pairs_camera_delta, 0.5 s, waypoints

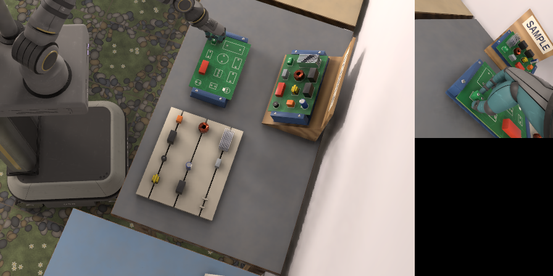R 23 -318 1871, -4 35 93, 94 33 -8, 9, tips 13 24 105, 13 55 105, 6 38 53. Base. Camera 1687, 4 -34 -94

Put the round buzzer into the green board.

position x=-12 y=+23 z=-36 rotation rx=-0.2 ry=+0.6 rz=+1.6 grip=+2 thumb thumb_x=+0 thumb_y=-2 thumb_z=+0 index index_x=+0 index_y=+2 index_z=+0 middle middle_x=+0 middle_y=-2 middle_z=+8 | base forward=+0 left=+0 turn_left=+0.0
